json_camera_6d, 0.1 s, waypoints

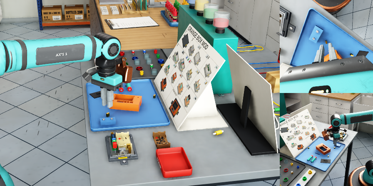R -121 38 1464, -1 89 45, -81 -27 52, 15. Camera 756, 1 -89 -45
{"arm": {"position": [-0.121, 0.038, 1.464], "rotation": [-0.580, 0.359, -0.731, -0.814, -0.268, 0.515], "gripper": 0.015}}

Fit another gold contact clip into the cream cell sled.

{"arm": {"position": [-0.121, 0.045, 1.468], "rotation": [-0.581, 0.360, -0.730, -0.814, -0.269, 0.515], "gripper": 0.015}}
